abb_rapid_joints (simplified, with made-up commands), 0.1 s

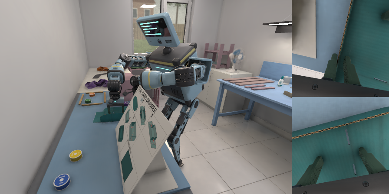R joints 130 -4 -126 57 -60 67 -9, 597 2 26, -1 -1 -100, 86 -50 0, 80. L joints 126 26 -105 104 83 -87 48, 500 128 58, 12 21 -97, -49 -84 -24, 15. Torso joints 370. Base. Camera 978 799 509, -58 -72 -38, -78 63 1
T_ROB_R: MoveAbsJ [129.6,-3.9,-125.7,56.9,-59.6,67.3,-8.5], v10, fine, tool0;
T_ROB_R: g_MoveTo 80.1;
T_ROB_L: MoveAbsJ [126.3,25.6,-105.3,104.2,83.5,-87.1,48.4], v10, fine, tool0;
T_ROB_L: g_MoveTo 15.5;
Set_torso [370.4];
Set_base [0.0,0.0,0.0];

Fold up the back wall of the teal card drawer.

T_ROB_R: MoveAbsJ [127.8,-4.4,-125.9,55.2,-59.6,67.2,-9.5], v80, fine, tool0;
T_ROB_R: g_MoveTo 80.3;
T_ROB_L: MoveAbsJ [126.7,25.6,-104.8,104.2,86.2,-85.1,47.5], v100, fine, tool0;
T_ROB_L: g_MoveTo 15.4;
Set_torso [371.6];
Set_base [0.1,0.0,0.0];
